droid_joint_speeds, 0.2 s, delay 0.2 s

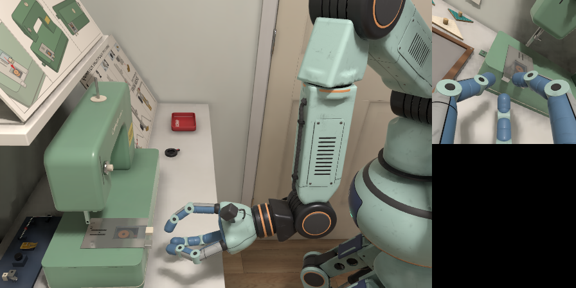R joints -53 46 127 34 -77 83, 407 379 98, 91 32 -27, 34 -94 -1, 26, tips 0 -21 147, 18 10 146, -18 10 146. Torso joints 260. Base. Camera 226 793 576, 22 -83 -52, -96 -29 5

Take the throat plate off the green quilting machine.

[0.05, 0.03, -0.06, -0.05, 0.03, -0.01, 0.82, 0.000, 0.000, 0.000, 0.000, 0.000, 0.000, 0.000, 0.000, 0.000, 0.000, 0.000, 0.000, 0.00]
